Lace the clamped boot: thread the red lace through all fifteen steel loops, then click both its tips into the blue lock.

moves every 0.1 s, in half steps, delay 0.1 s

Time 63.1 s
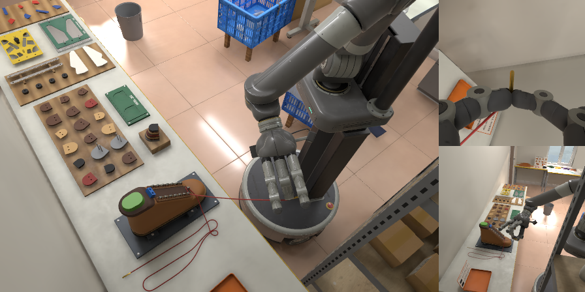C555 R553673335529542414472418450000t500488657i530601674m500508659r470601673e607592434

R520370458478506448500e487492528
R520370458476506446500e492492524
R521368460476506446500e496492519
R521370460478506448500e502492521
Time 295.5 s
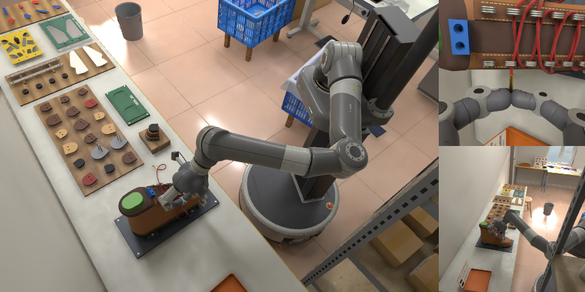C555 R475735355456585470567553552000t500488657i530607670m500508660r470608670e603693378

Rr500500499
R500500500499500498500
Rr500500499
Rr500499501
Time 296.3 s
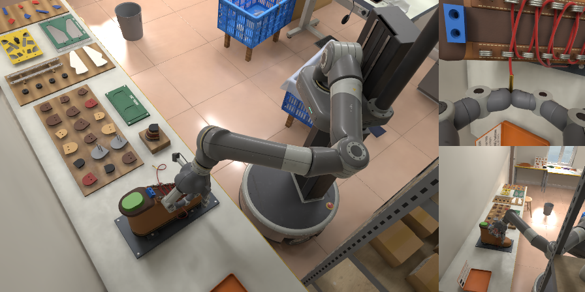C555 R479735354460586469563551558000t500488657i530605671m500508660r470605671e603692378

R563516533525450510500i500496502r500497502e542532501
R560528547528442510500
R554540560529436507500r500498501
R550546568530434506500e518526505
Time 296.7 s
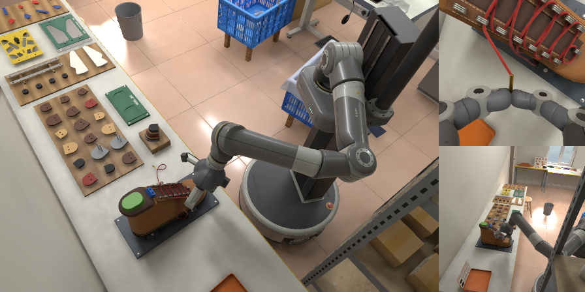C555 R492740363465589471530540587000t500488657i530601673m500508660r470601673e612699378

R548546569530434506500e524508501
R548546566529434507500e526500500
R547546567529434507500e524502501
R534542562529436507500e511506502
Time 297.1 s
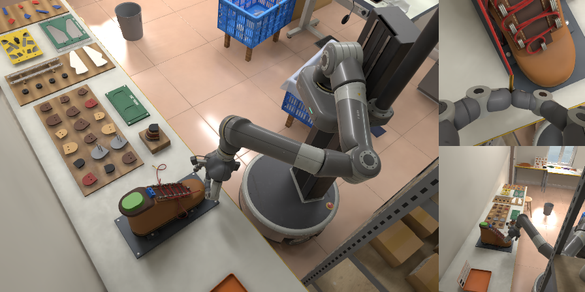C555 R503750378472593476480519596000t500488657i530601673m500508660r470600674e617703379

R515536552528438506500e500504500
R484524534524444503500e468500499
R454510518518450502500e438486497
R439506509516454502500e428486500
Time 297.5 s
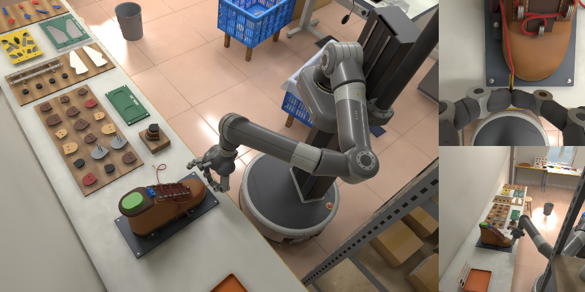C555 R503757388477596482439501579000t500488657i530601673m500508660r470600674e616704380

R441506508516458502500e431494505
R461512509511472502500e459494503
R488522510504488502500e487498502
R502522511e501508502
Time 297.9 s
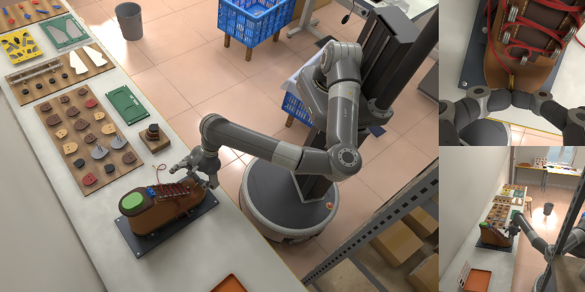C555 R493759390481597485420494560000t500488657i530601673m500508660r470600674e602701380

R507516510500500500500e504512502
R504510507
hold
R501500502
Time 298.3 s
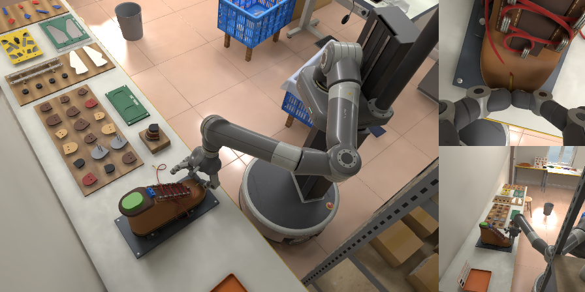C555 R494763392481597485420494560000t500488657i530601673m500508660r470600674e603703380

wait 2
Rt500501500m500498499
Rt500499500m500501500
Rt500498500m500502500
Rt500496500m500504500
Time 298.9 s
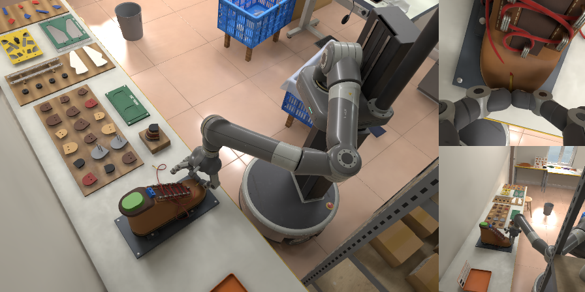C555 R494763392481597485420494560000t500488658i530601673m500508660r470600674e603703380

Rt500498500i500512493m500505500r500512493
Rt500498500i500517489r500516490
Ri500518488r500516489
Ri500513491r500514490
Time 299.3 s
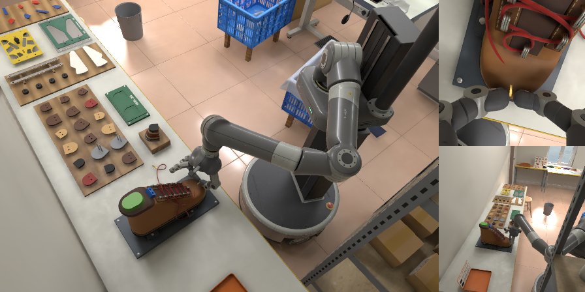C555 R494763392481597485420494560004t500485658i530607670m500512660r470606671e603703380

Ri500508494r500510492
Ri500504497
R497498495
R491496487r500505496
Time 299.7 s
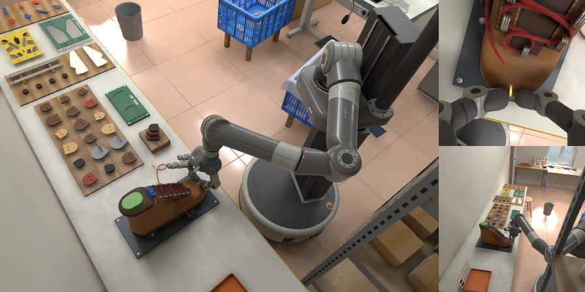C555 R494763392481597485420494560006t500484657i530623659m500513660r470622659e603703380

R486494483i500502498r500505496
R486494483
R488494482i500503497
R489494483
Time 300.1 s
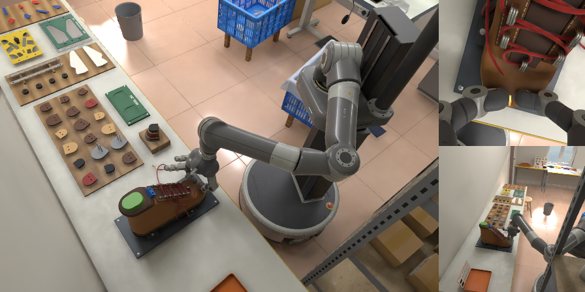C555 R491762388481597485420494560006t500484657i530622659m500513660r470625657e601702380

R491498489
R495502496
R499504498
hold
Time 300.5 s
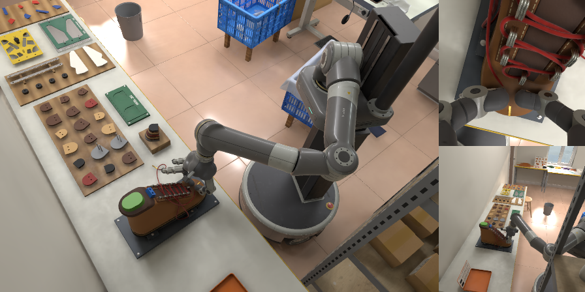C555 R490761386481597485420494560006t500484657i530622659m500513660r470623658e600701380

Rt500500501
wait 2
R501500502t500499502
R503498505
R503500505
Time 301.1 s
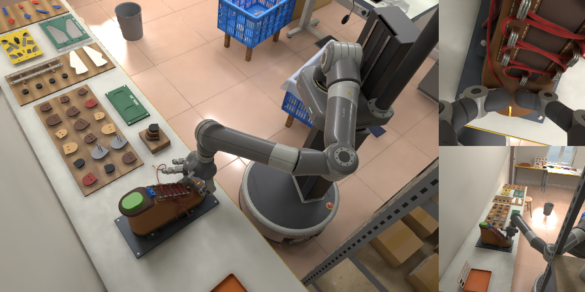C555 R490761386481597485420494560005t500485657i530622659m500513660r470623658e600702380

R499504503t500499501
Rt500499501
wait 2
Rt500504500i500502498m500495500
hold
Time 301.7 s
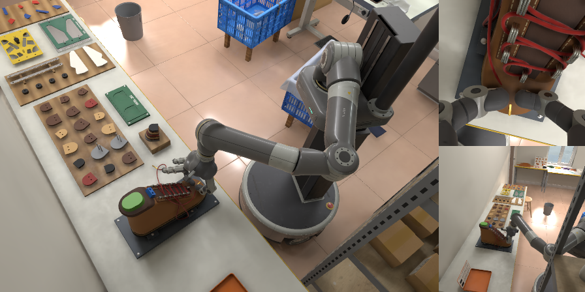C555 R490761386481597485420494560005t500485658i530622659m500513660r470623658e600702380

Rt500504500m500495500
Rt500504500i500503497m500495500
Rm500495500
Rt500503500m500494499
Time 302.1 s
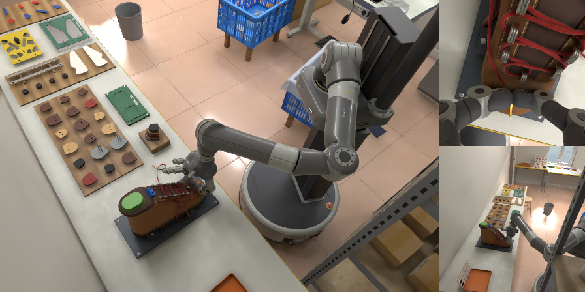C555 R490761386481597485420494560000t500489658i530621660m500508661r470623658e600702380

Rt500501500i500503497m500496498r500501499
Rt500503498i500499500m500493496r500497502
R502498499i500496503r500494505
R507478496498504497500i500495504r500493506
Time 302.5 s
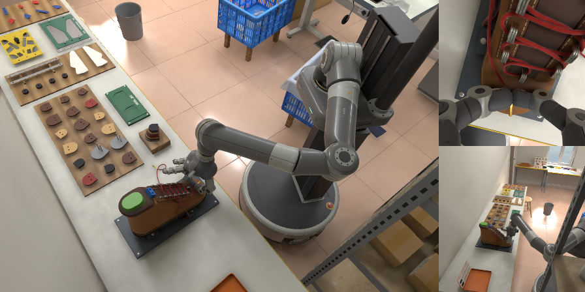C555 R490761386481597485420494560000t500489658i530618663m500508661r470620661e600702380

R512454485493510493500i500497502r500495504
R521440462483518485500i500499501r500497502
R529434438475526476500r500497502
R534426420469534468500i500501499e489382498
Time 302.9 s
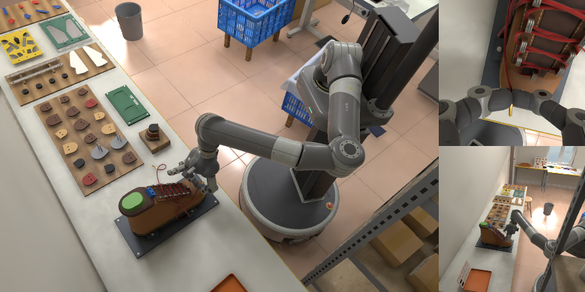C555 R494751380488597478427506568000t500489658i530610669m500508661r470612667e600691378

R537418411465538465500r500497502e493380504
R539412407462540465500r500497502e498382511
R541410406463540462500r500497502e502386518
R543414409465538461500r500497501
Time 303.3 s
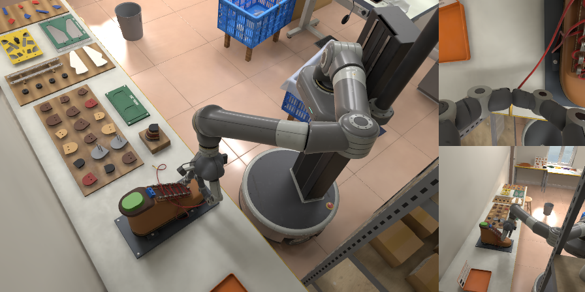C555 R503733360502589454456542579000t500489658i530607671m500508661r470609669e599665379

R542412410466536460500i500504497r500498501
R544408411468532454500r500497501
R545406415471530452500r500495503
R545406420473526448500e494422538
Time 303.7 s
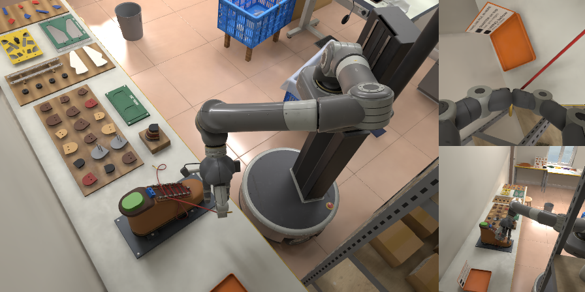C555 R513712340513573433496568573000t500489658i530606671m500508661r470606671e600643385

R548404420474522446500r500495502e490430540
R548402423475520444500r500497501e487436542
R547402426476518442500e487442542
R548400428476516442500e489450538
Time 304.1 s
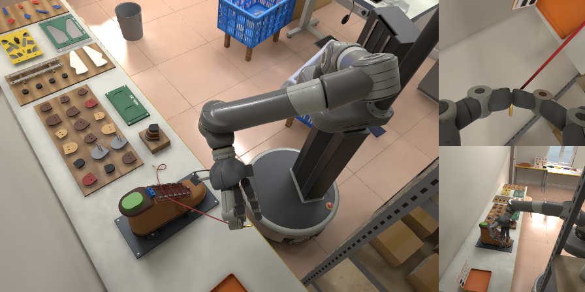C555 R524691322526550418538573557000t500489658i530606672m500508661r470600674e599627394

R548402428476516442500
R544412433478516445500
R540420440481514453500
R535436451486510468500
